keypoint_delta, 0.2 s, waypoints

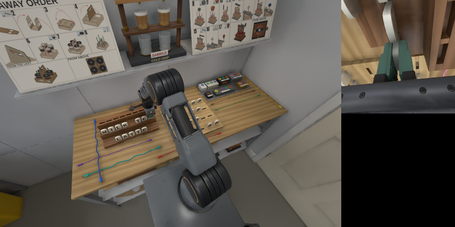R -135 705 544, 0 100 0, -40 0 92, 7. Base. Camera 805, 0 78 62, 100 0 0

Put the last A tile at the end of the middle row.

R500509500497500506503500493 B500500500
